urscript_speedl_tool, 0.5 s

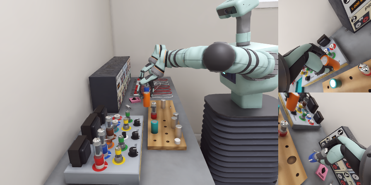R 36 312 1043, -1 100 -1, -93 -1 -38, 23, tips 13 20 104, 18 56 106, 3 56 105. L 23 311 799, -1 100 0, 99 1 13, 29, tips 13 -15 104, 18 -57 106, 3 -56 105. Base. Camera 494, -1 35 94, 100 3 0

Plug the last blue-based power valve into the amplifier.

speedl(in_tool([0.002, 0.003, 0.001, 0.00, 0.00, 0.00]), a=5) # right
rq_move(227) # right
set_thumb([0.000, 0.000, 0.000]) # right
set_index([0.000, 0.000, 0.000]) # right
set_middle([0.000, 0.000, 0.000]) # right
speedl(in_tool([-0.003, -0.002, 0.001, 0.00, 0.00, 0.00]), a=5) # left
rq_move(210) # left
set_thumb([0.000, 0.000, 0.000]) # left
set_index([0.000, 0.000, 0.000]) # left
set_middle([0.000, 0.000, 0.000]) # left
set_base([0.035, 0.176, 0.007])
